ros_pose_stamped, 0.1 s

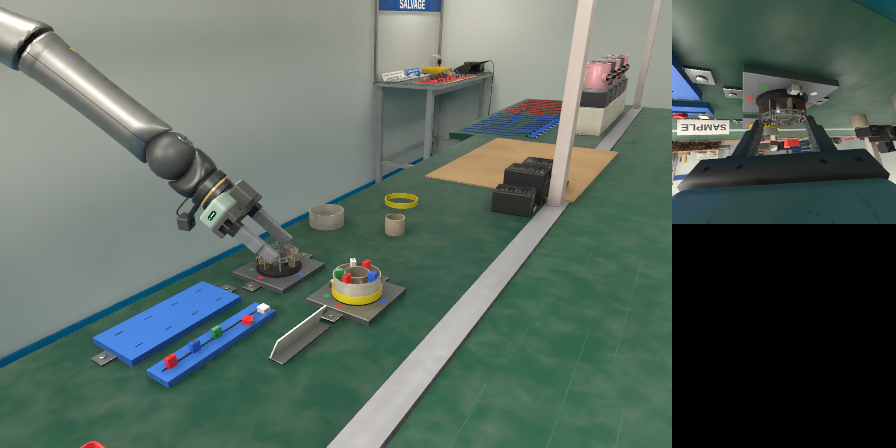R 530 -371 49, 29 -71 -65, 93 38 0, 60. Base. Camera -23 -879 386, 76 53 -37, 57 -82 -1
pose: {position: {x: 0.5295, y: -0.3712, z: 0.0489}, orientation: {x: 0.506, y: 0.753, z: -0.235, w: 0.348}}
gripper: {position: 0.0604}
base: {forward: 0.0000, left: 0.0000, turn_left: 0.000}

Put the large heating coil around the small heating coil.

pose: {position: {x: 0.5294, y: -0.3713, z: 0.0475}, orientation: {x: 0.507, y: 0.753, z: -0.235, w: 0.348}}
gripper: {position: 0.0581}
base: {forward: -0.0001, left: 0.0000, turn_left: 0.000}
